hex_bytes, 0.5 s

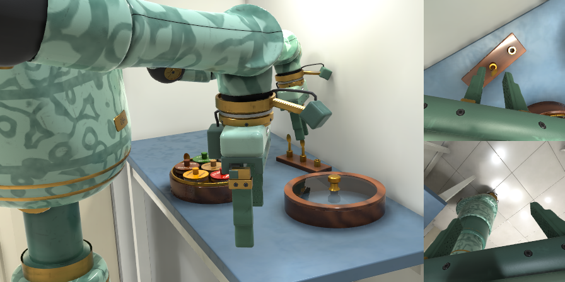R 29 326 752, 0 100 0, -16 0 -99, 110. L 194 464 1556, 18 98 -6, -34 0 -94, 29. Base. Camera 550, -2 29 96, 100 5 0

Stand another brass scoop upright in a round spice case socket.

8008008008008008000007E97FD8AA800800800BCE800800800
